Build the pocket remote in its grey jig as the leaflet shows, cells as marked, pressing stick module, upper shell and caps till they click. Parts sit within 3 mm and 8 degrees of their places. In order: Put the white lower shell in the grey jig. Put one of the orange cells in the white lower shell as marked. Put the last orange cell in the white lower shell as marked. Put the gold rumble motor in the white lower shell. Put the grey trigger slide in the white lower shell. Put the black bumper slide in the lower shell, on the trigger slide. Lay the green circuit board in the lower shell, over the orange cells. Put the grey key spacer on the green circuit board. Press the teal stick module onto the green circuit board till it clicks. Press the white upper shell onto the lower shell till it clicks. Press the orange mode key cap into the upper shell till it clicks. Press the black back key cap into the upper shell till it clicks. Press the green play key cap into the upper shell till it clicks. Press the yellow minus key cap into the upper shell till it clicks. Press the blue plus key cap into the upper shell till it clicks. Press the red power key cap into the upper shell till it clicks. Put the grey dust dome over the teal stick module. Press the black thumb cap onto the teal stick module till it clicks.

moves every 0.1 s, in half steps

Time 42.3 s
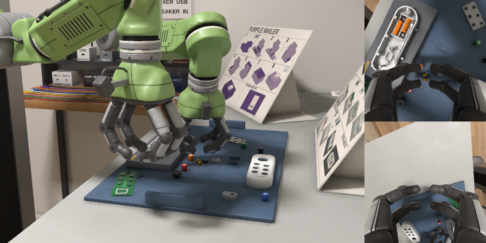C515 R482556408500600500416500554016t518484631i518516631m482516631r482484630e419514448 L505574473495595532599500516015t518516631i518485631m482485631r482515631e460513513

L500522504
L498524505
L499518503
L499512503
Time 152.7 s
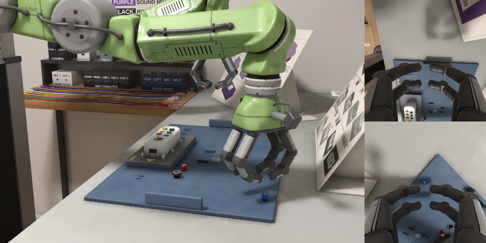C515 R530573429500600500411499454015t519484631i518516630m482516630r482484630e455508447 L519556550499600499597500475014t519515631i518485631m482486631r482514630e447515555

L525502539502478499500
L512504521502488499500
L503502507501494497500
hold
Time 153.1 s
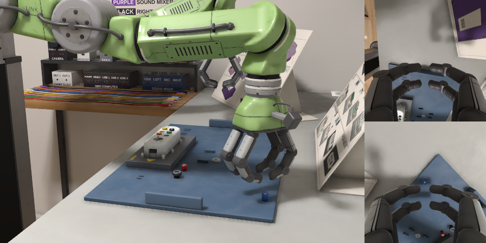C515 R530573429500600500411499454015t519484631i518516630m482516630r482484630e455508447 L524556558500600500599500490014t519515631i518485631m482486631r482514630e450515556

L498500501
hold
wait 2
L497498499
hold
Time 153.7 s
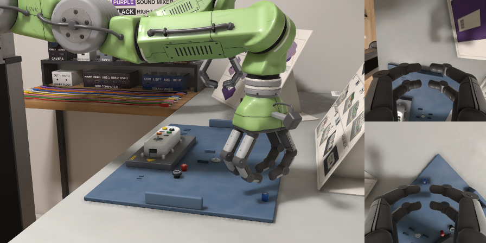C515 R530573429499600500411499454015t519484631i518516630m482516630r482484630e455508447 L524557558500600500599500490014t519515631i518485631m482486631r482514630e450515556

R496498497 L496498497
L496498497
hold
hold
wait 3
